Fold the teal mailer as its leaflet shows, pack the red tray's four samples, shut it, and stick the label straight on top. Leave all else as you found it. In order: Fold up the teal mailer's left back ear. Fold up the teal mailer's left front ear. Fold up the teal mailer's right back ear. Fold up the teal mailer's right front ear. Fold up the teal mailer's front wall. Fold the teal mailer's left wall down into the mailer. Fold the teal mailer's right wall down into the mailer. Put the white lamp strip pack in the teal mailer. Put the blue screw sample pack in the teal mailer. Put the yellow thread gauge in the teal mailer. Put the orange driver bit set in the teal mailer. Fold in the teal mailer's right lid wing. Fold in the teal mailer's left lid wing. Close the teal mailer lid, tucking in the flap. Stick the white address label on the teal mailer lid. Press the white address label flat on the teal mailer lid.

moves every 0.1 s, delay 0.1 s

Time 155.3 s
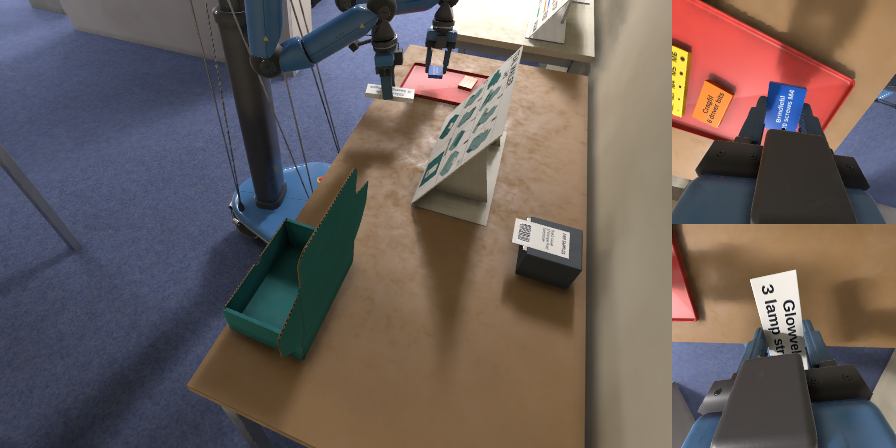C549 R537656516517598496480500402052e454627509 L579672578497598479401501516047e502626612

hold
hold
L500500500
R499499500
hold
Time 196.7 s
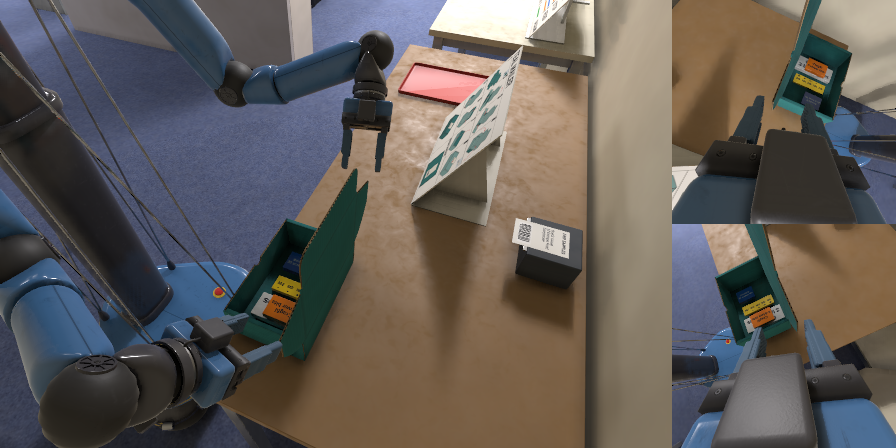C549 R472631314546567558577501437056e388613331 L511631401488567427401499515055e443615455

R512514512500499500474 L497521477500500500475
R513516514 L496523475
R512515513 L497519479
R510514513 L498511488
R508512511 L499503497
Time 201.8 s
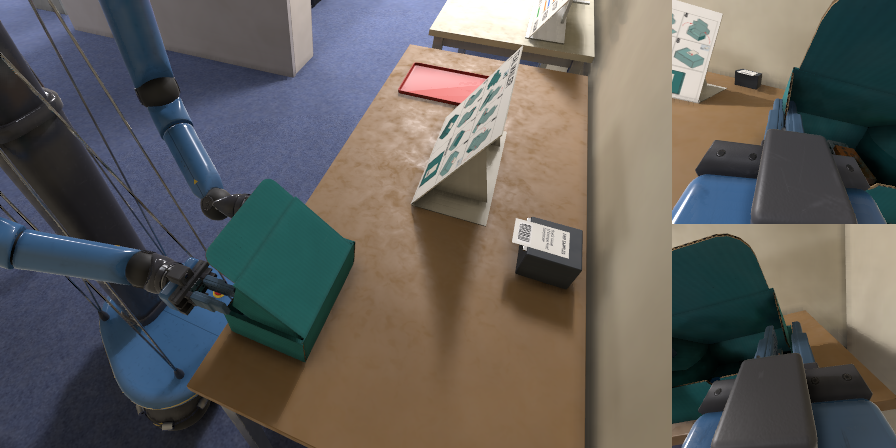C549 R451657343589484457457505410024e333626363 L484656391592484465464495407006e391627470

R493497497505498514500
R495498497504498512500
R494498496504499512500
R493498496505499513500
R494497496504499512500
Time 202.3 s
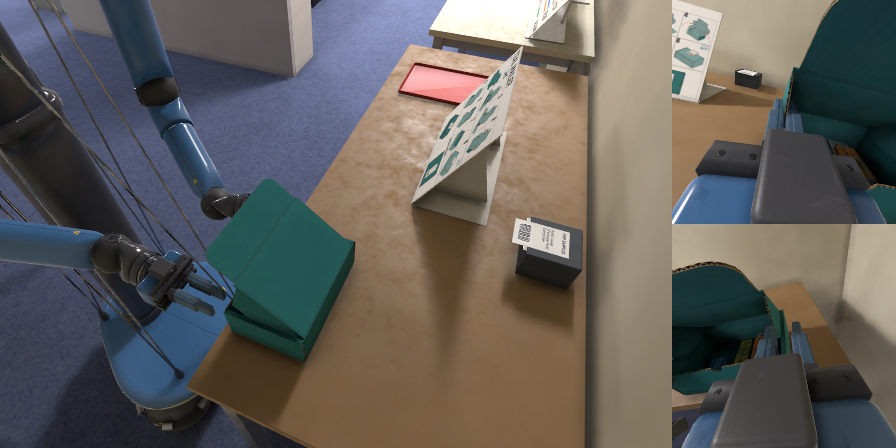C549 R446655340590515460459502409024e317621364 L484656391592484465464495407006e391627470

R495497497504499511500
R496498497504499511500
R496498497503499511500
R496497498503499511500
R496498498504499511500
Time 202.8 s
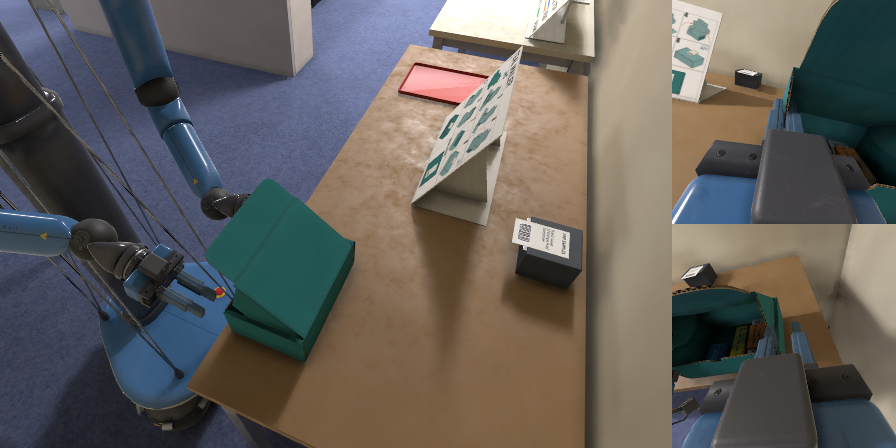C549 R443653339587533463460500408024e314620367 L484656391592484465464495407006e391627470

R495498498504499511500
R495492498500496512500
R494482499493490516500
R493476499489486518500
R492470500486483521500
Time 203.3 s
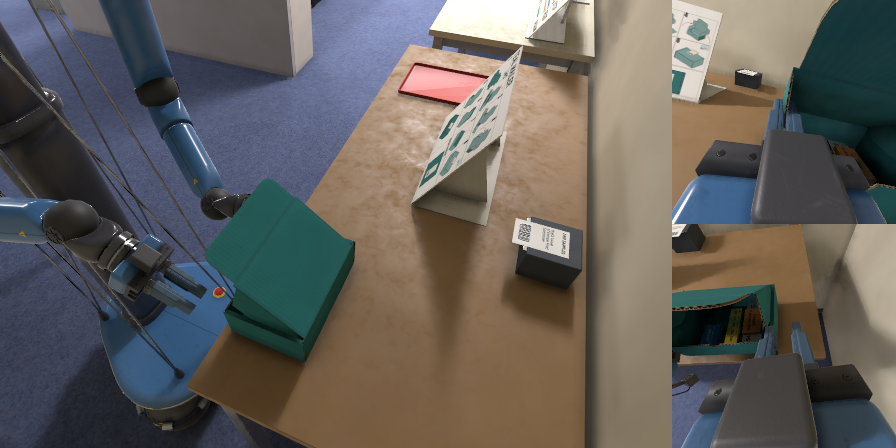C549 R440647338579553469471489405024e315620371 L484656391592484465464495407006e391627470

R492463500483481524540
R498461503482478525540
R507463507482476525540
R519466513482474523536
R530469518483472521500
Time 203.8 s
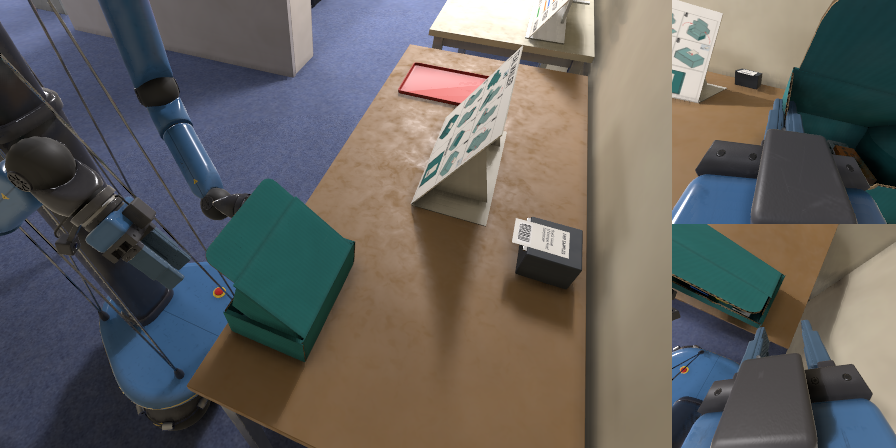C549 R439628340561576477522456413055e334626368 L484656391592484465464495407006e391627470

R537475523485470518500
R541484527488469513500
R543500531495468510500
R545517536502466509500
R530524529504474506500
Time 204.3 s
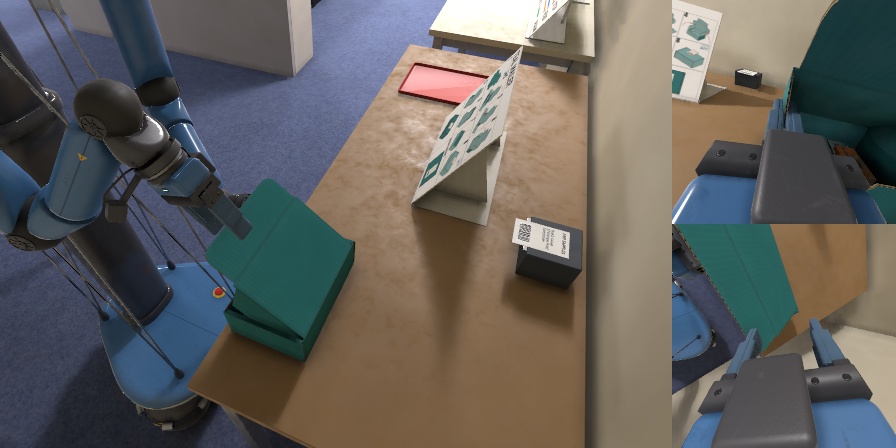C549 R463622357547588498580457458070e377624362 L484656391592484465464495407006e391627470

R505522516503489503500
R491520507
R488520504
R492522503
R496524502501500501500
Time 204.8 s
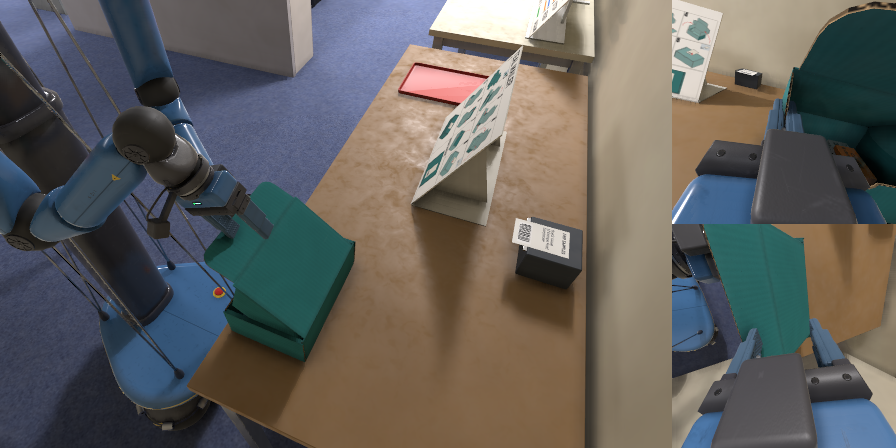C549 R462632362545589504585460465070e372626363 L484657392592484465464495407006e391627470

R500525500501500503500
R504526498501500504500
R508525496501500503500
R511523495501501502524
R508513496501501503500
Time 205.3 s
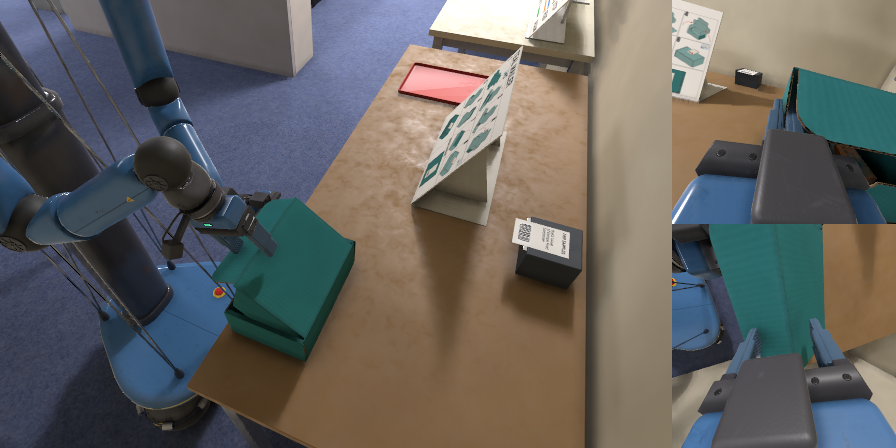C549 R464646361539592507587466464070e369626363 L484657392592484465464495407006e391627470

R502497499502500505500
R493490504503500507500
R484492510503500508500
R486500511503500508500
R495507507503501508500 L500501500500500501518
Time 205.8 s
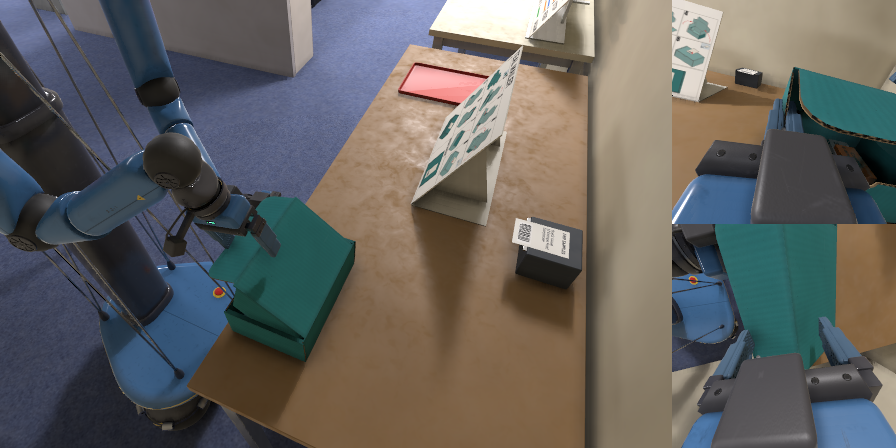C549 R460643364528595511591478464094e373625362 L484657392592484465464495407006e391627470

R501508503503501507500
hold
hold
hold
L492500504498500495500
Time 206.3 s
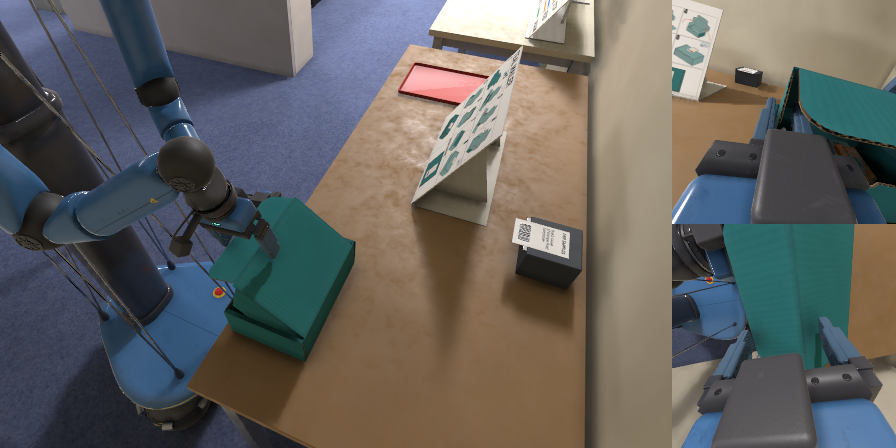C549 R459646365520597514592487462094e376624362 L484657392593485465464494407024e391627470

L479500508495500487500
L475499512497500492500
L482497516504500506500
L489496518508501516500
L493495516509501520500
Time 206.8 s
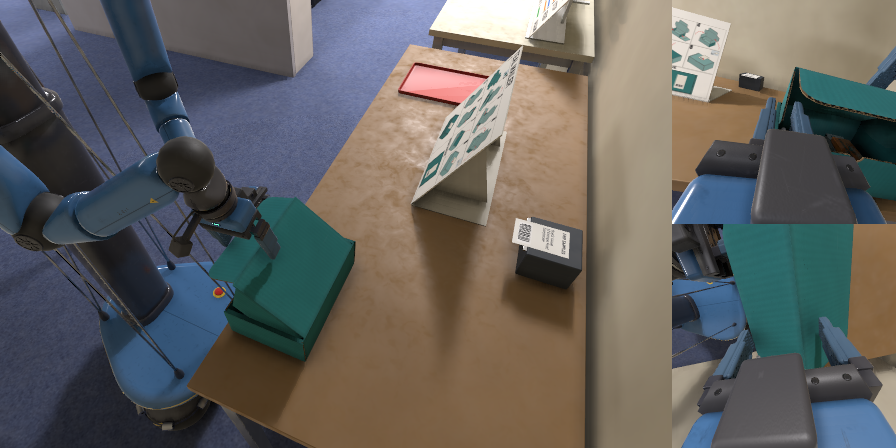C549 R460646365520597514592487462094e376624362 L475657398592483465464496407024e389626476

L496495514510501521500
L497496512510501520500
L497496511509501518500
L498496510508501517500
L498497510508500517500
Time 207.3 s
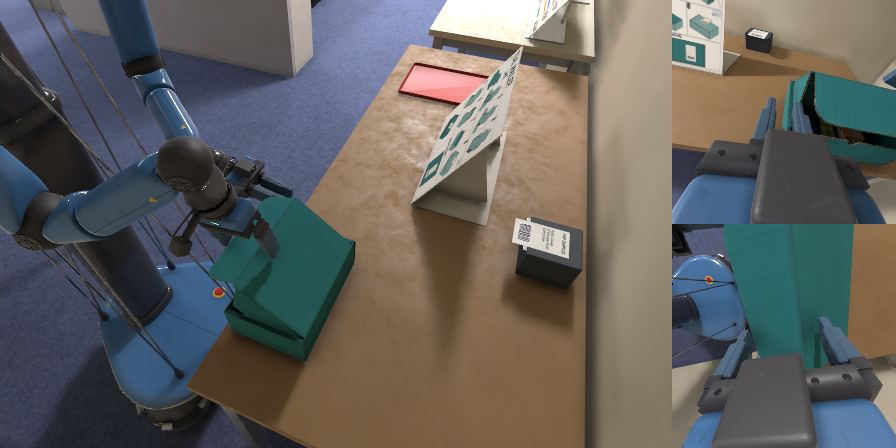C549 R459646365520597514592487462094e376624362 L473654405590524464463499407024e378621491

L503496509508500517500
L512494507507501516500
L518492505507501516500
L520492503507501516500
R499501500 L528492500508500519500
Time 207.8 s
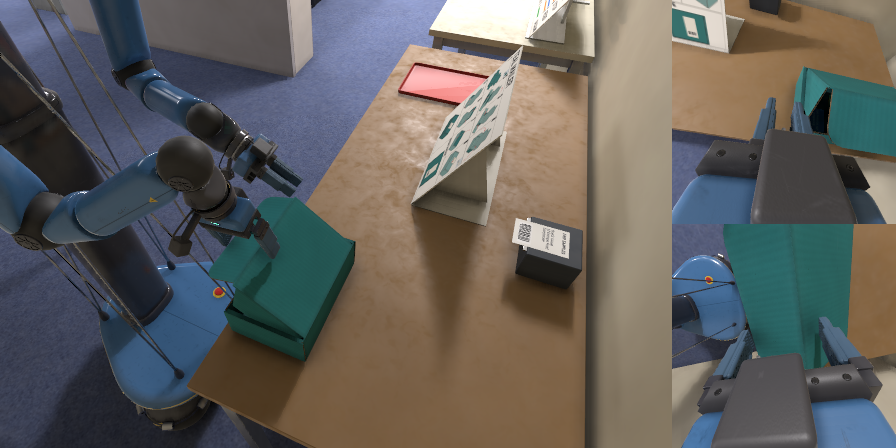C549 R459646365520597514592486462094e376624362 L480650410576558469463500407024e376623481

R498503500 L539491497509500522500
R498504500500500499500 L546493490510501524500
R497504500 L548501481510501524500
R497504501 L547506475509500523500
R497504501500500500500 L542508473509499521500
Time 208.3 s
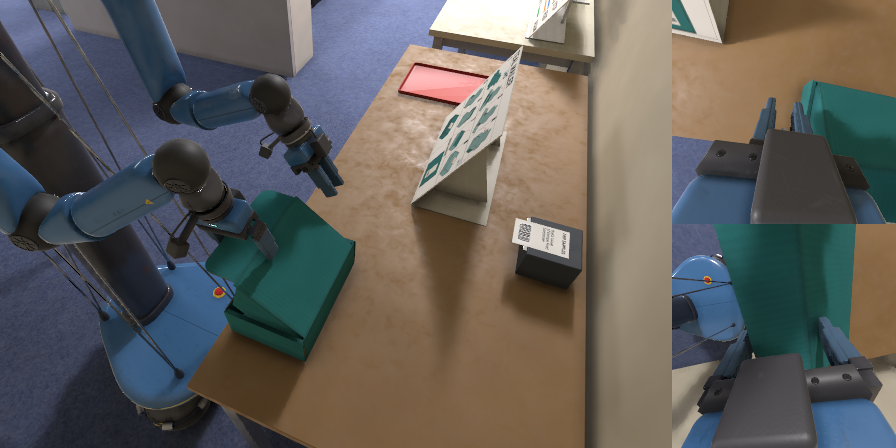C549 R458647365521597514591485462094e374625363 L504649402544588481462499408024e414625452

R496504501 L539507473508500519500
R495503501 L531508469507500518540
R495503501500500500500 L520510463505500517540
R496503501 L506512455502500514540
R498502500500500500500 L490514448499501512540
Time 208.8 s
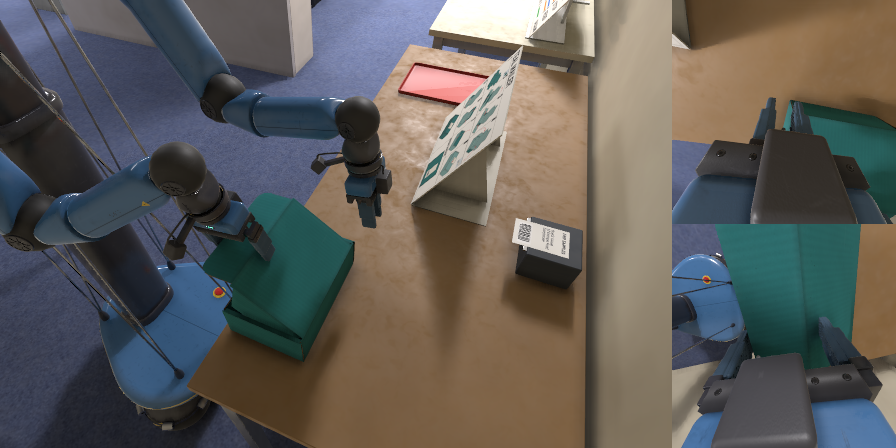C549 R457649366522597514591484462094e371626363 L518655383512599492462497407031e445607431

L480516445498501511540
L477517446497500510540
L479522457497500507530
L485531476498500503500
L491530491499500501500
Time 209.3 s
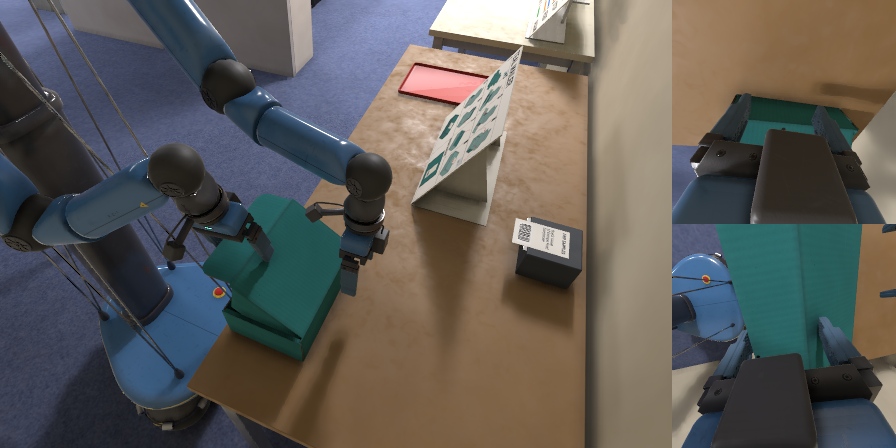C549 R456649366522596514591484462094e371626363 L509664360496599489462488408090e450595418

L496516498
hold
hold
R501501501502502504500 L494502501500501500500
R502502501503503508500 L489504502500502500500
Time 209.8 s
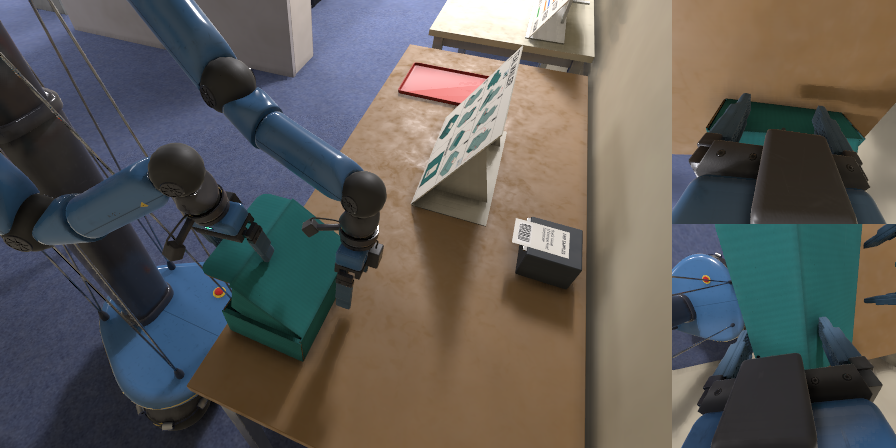C549 R456649366522597514591485462094e371626363 L507670359495599489462488408090e451593416

R501502500502502506500 L487505502500502500500
R501502500 L489503502500502500500
R501505499498501495500 L493502501
R502508498496500490500
R504510498494500487500
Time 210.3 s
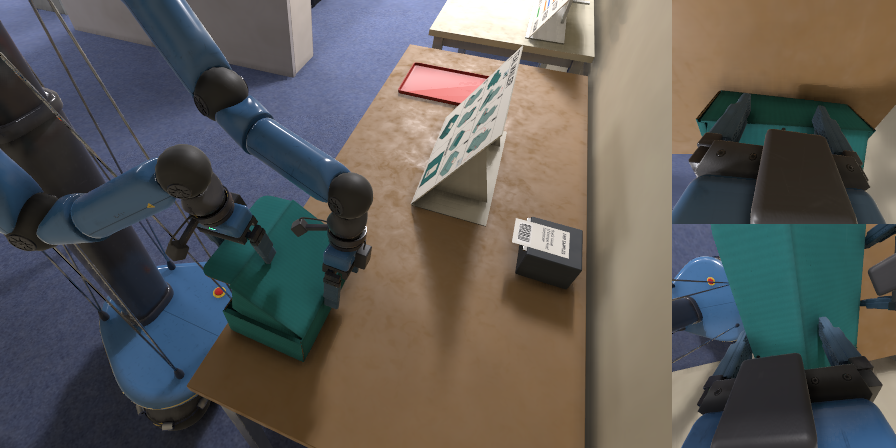C549 R457650366522597513590486459094e373625363 L502672359495599489459488410090e446599418

R506511497494501486500 L498501501
R509510496494500487500
R511509496495500489500
R513510495497500492500
R515512494498500495500
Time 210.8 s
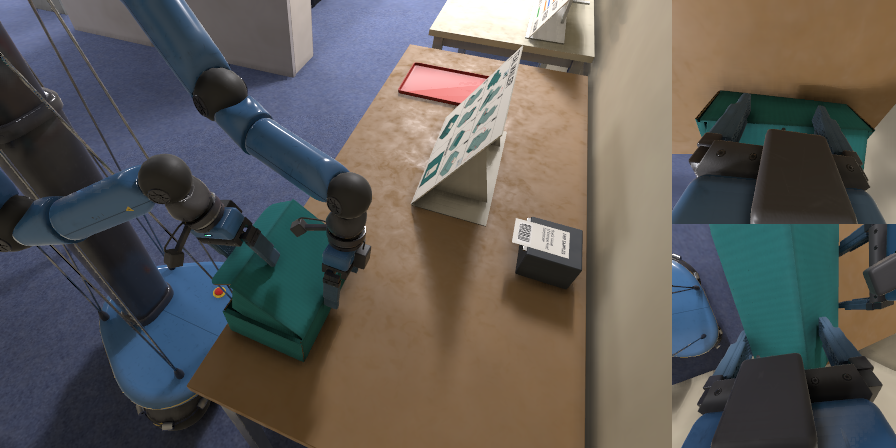C549 R461654364544590503584460463094e360627364 L502672359496599489459488409090e446600418

R517514492500501500500
R518516492502501504500
R513516494504501509500
R507513496506500512500
R503512497508500515500
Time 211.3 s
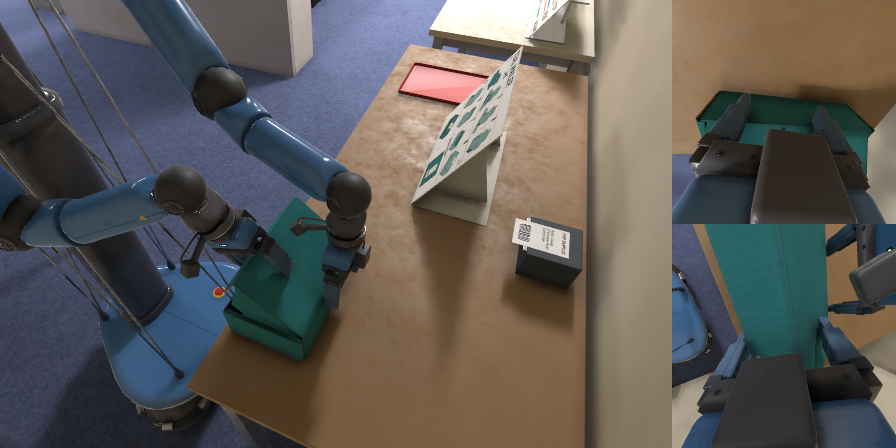C549 R468657361545589502583459463094e364627364 L502671359496599488460488409090e446599418

R501513498508500517500
R499515499508500518500
R498516499508501518500
R497516500507501514500
R495514502
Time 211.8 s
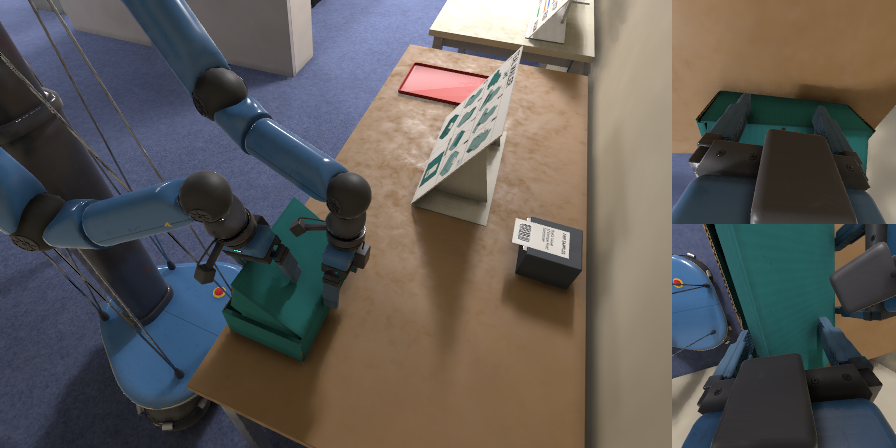C549 R469659360528596510589478460094e375625362 L501672360495599489460488409090e446600418

R494510502
R494510502
R496508501
hold
hold
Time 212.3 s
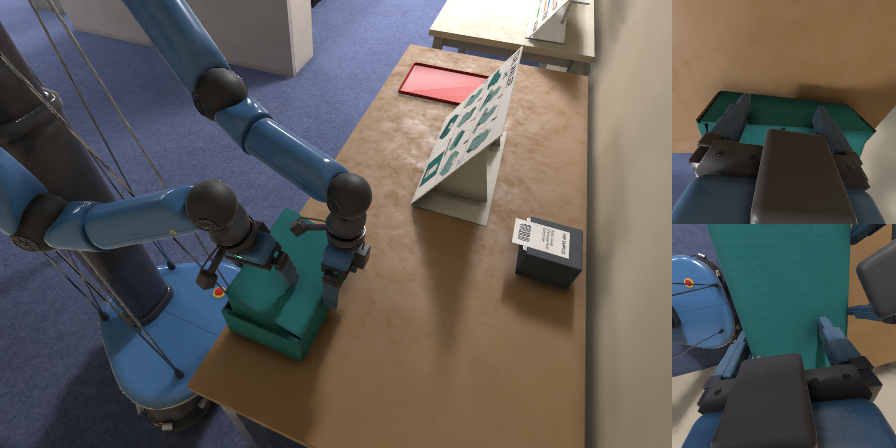C549 R468662361525596512590482460094e376624362 L501672360495599489459488409090e446600418

hold
hold
R495501502498500495500
R490498504495500488500
R486496506494500487500
R484496507495500490500
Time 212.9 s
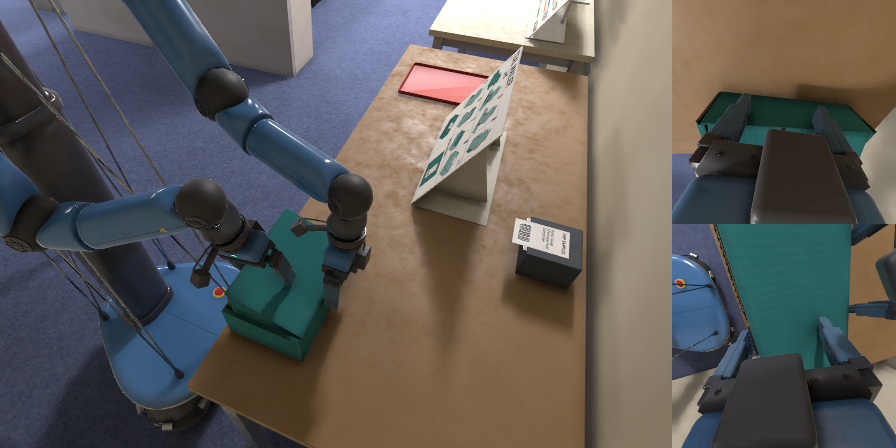C549 R465662362535593507587470461094e365627363 L502672359495599489459488409090e446600418

R487504506498500495500
R493512503500500500500
R497516502501500502500
R497518502501500503500
R497518501501500503500
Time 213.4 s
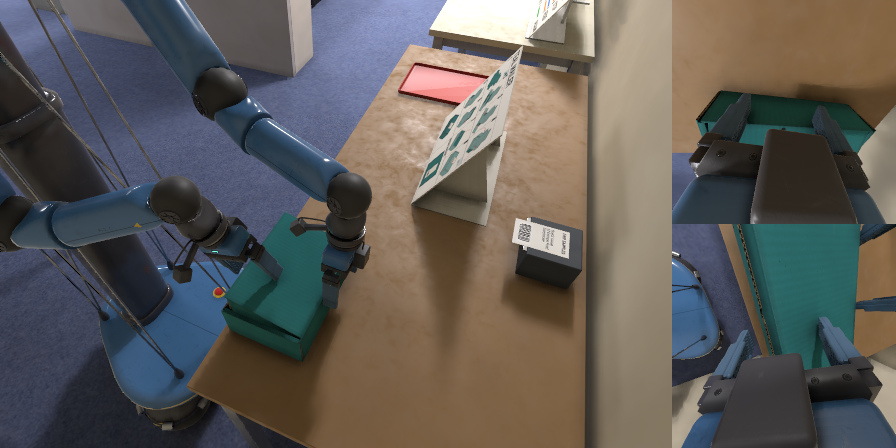C549 R460665364541591504585464462094e358628364 L501672360495599489459488409090e446600418

R497516501
R498509501501500502500
hold
R499503500
hold
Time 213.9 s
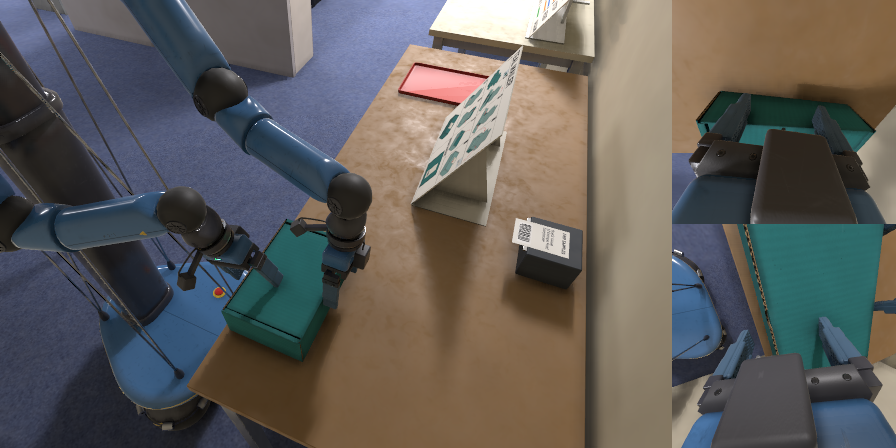C549 R460671364539592505586466461094e358628364 L501672360495599489459488409090e446600418

R496499501501500502500 L501496499
R483479507503500505500 L505478497
R473455513504501508500 L508458496500501500500
R477441511503501506500 L506453504499501499500
R487442506501500503500 L500459516499500498500
R495464503 L493469532498500497500
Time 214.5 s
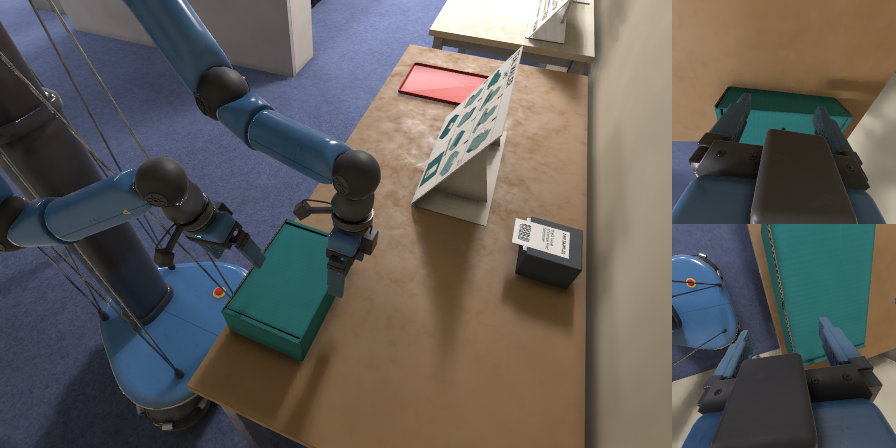C549 R451654368532594509588474459094e358628364 L504657359496599488458488410090e446600419

R500487501 L488475543497500497500
L486479547497499497500
R500499500 L486480544498499497500
L491488527499500498500
L496497509
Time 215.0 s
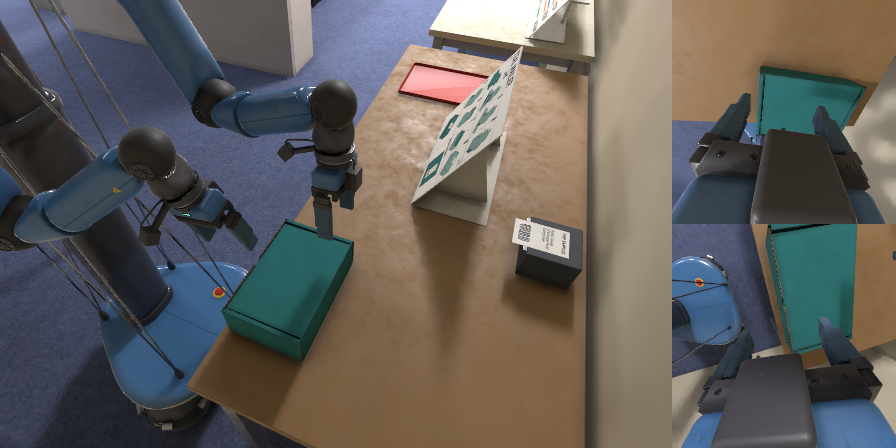C549 R450645369530595509588476459094e362627364 L498642382503598483459486410090e436614435

hold
hold
hold
hold
R500499501 L500499501
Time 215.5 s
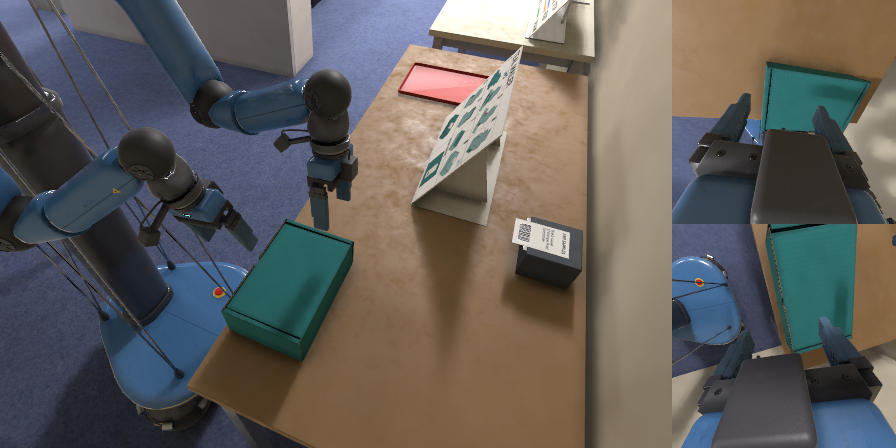C549 R450645368530595509588476459094e362627364 L498642383503599483458486410090e435615435

R500498501 L500499501
L500500501
hold
hold
hold
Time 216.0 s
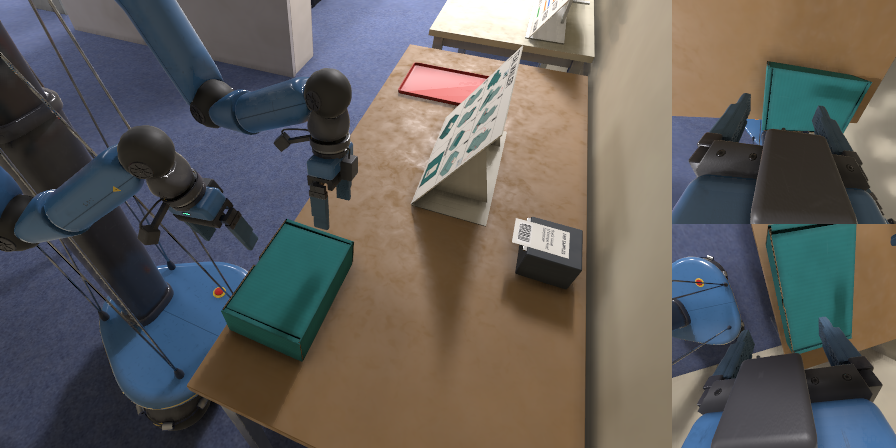C549 R450645369530595509588476459094e362627364 L498642383503599483458486410090e436615435

B501501501
B504503504
B509505509
B513508513
B517511517
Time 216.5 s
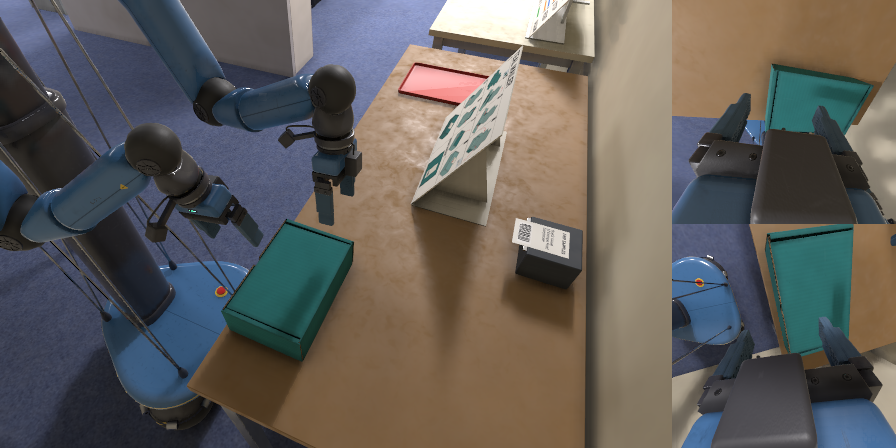C549 R455645371530595510589475462094e367627365 L502641387504599483460486409090e439615438

B522513521
B525515525
B528517528
B530519531
B532521533
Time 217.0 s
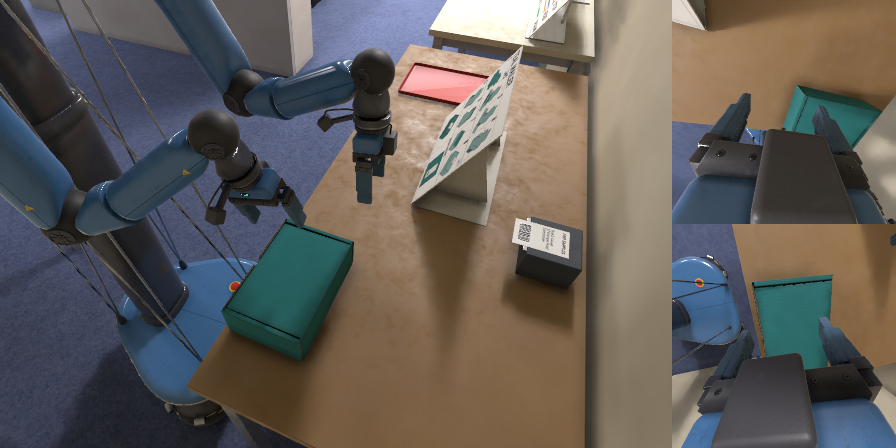C549 R476645384529595513592476471094e390627369 L522641404505599484470486406090e454615448

B534522534
B535522536
B535522536
B535523536
B535522535
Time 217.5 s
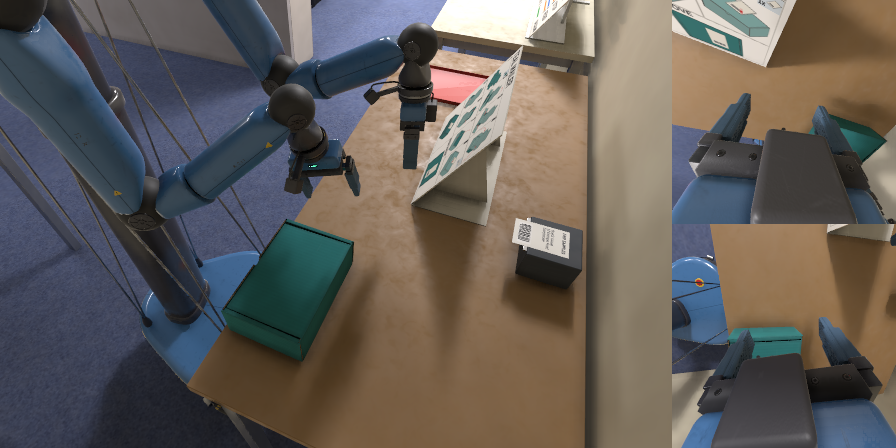C549 R503645405527595516596476484094e419627378 L545642431507599484483486403090e472615465

B533521534
B531520532
B529518529
B526516526
B523514523
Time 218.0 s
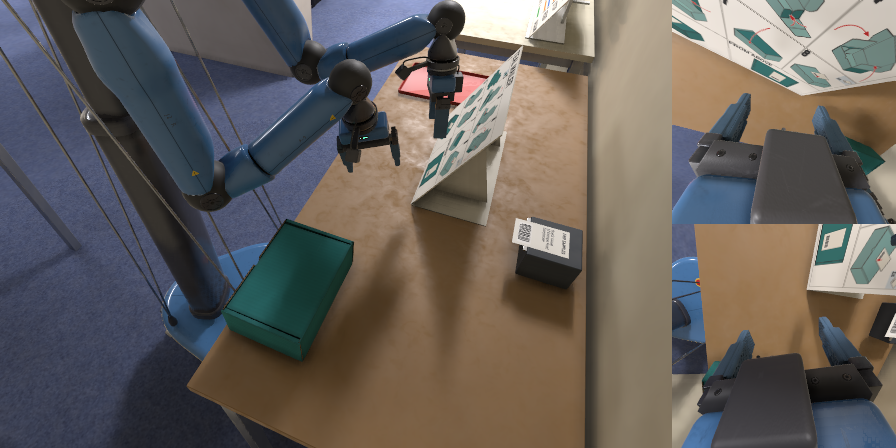C549 R524645426525595519597476495094e443627389 L563642457509599485495486401090e485615482

B519512519
B515509515
B511507511
B507504507
hold
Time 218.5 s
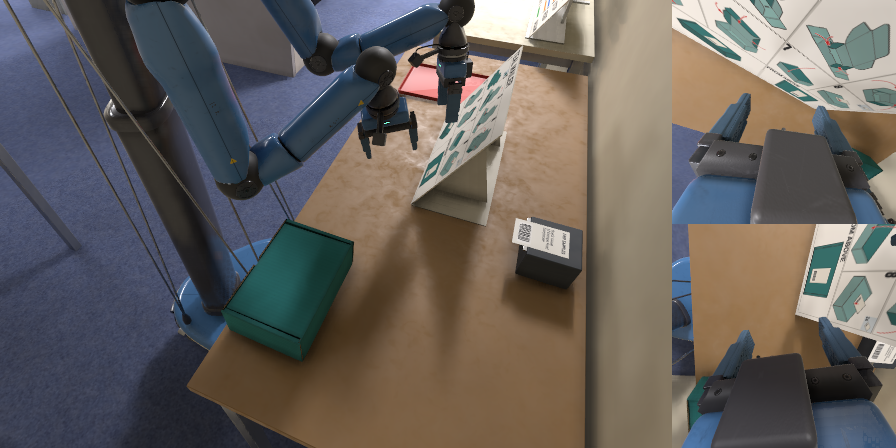C549 R532645436524595520597476500094e453627394 L569642468509598486500486401090e490615489

hold
hold
hold
hold
hold
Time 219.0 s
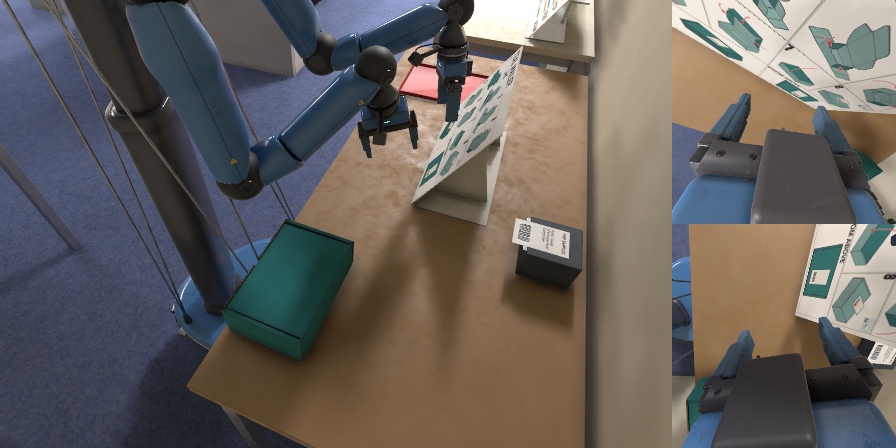C549 R531645435524595521597476500094e454627394 L569641468510599486500486401090e491615490

R520503484497503491460
R540506467495507482460
R547507460494508479460
R547507460493508478500
R547507460493508477460
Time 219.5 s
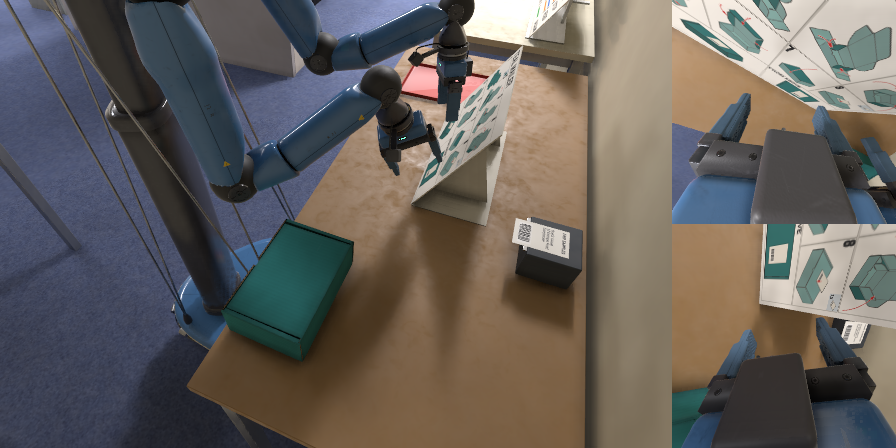C549 R548647422548587511588452494080e451628393 L569642469510599486500486401090e491615490

R547507461493508478463
R548506461493508478500
R548506461493508477500
R547507460494509477500
R543506463494508479500
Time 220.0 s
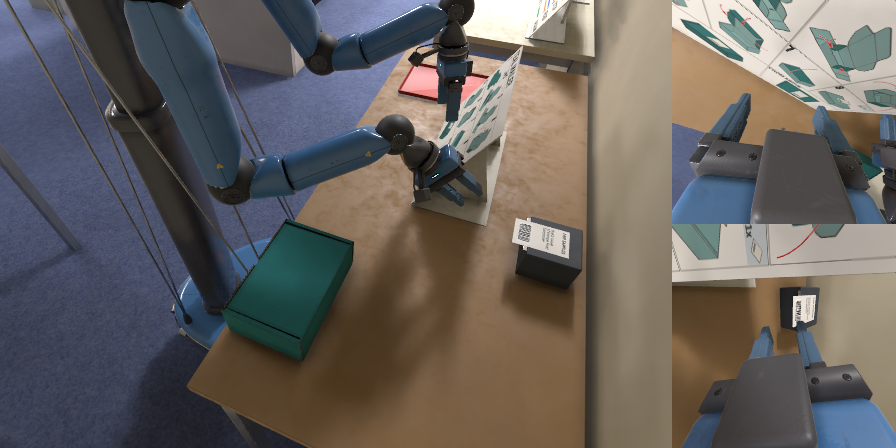C549 R577652399581557490557418491036e451628391 L569642469510599486500486401090e491615490

R526503478496504487500
R508500493
hold
hold
hold
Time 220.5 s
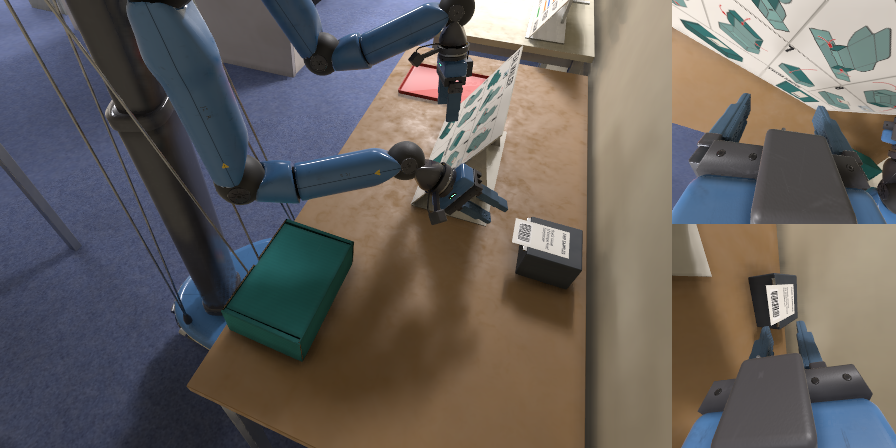C549 R584653393587547485547412492036e453627391 L569642469510599486500486401090e491615490

hold
R501501499
R501501499
hold
hold
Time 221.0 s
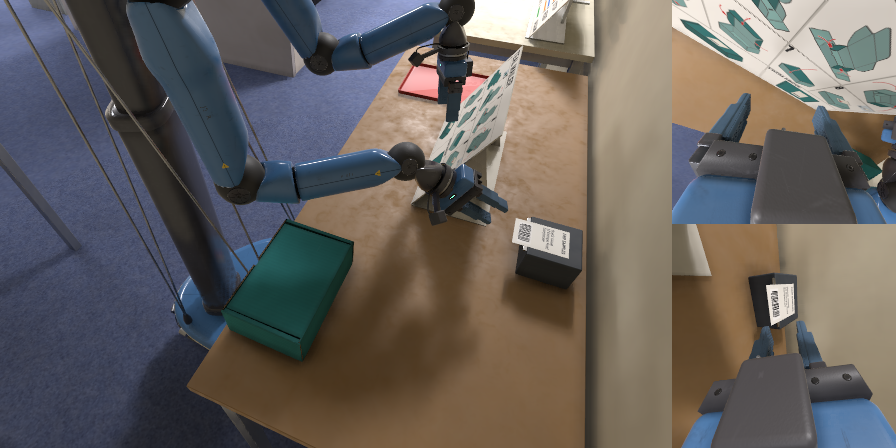C549 R584653393587547485547412492036e454627391 L569642469510599486500486401090e491615490

R508512499500501492500
R515524499500501485500
R513522501500499487500
R509514502500499491500
R506509501500500493500
